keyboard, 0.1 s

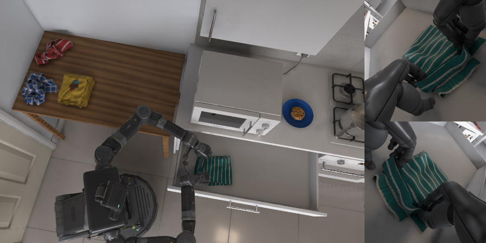R 196 1644 222, 0 100 1, 96 0 28, 0, tips 16 42 123, 23 55 127, 3 46 124, -13 47 122, -28 49 109. L 202 1644 360, 0 100 0, -93 0 38, 34, tips 15 -23 124, 21 -71 126, 6 -75 124, -12 -75 120, -28 -73 109. Base. Camera 2441, 5 94 34, 100 -5 0

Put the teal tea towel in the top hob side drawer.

L> a5 w1 x1 middle -1 1 0
